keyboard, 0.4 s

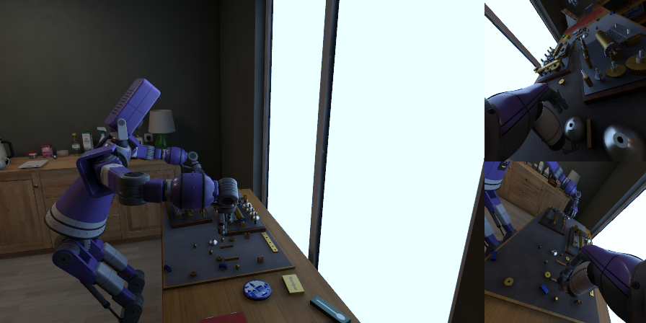R -72 544 1008, -1 100 0, -8 0 100, 0, tips 15 42 124, 24 51 125, 6 50 125, -10 41 61. L -260 695 1822, 3 100 -2, -70 3 72, 62, tips 15 -8 125, 23 -85 125, 6 -85 125, -10 -40 66. Base. Camera 748, 0 27 96, 100 0 0

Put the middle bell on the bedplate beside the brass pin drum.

L> f22 s1
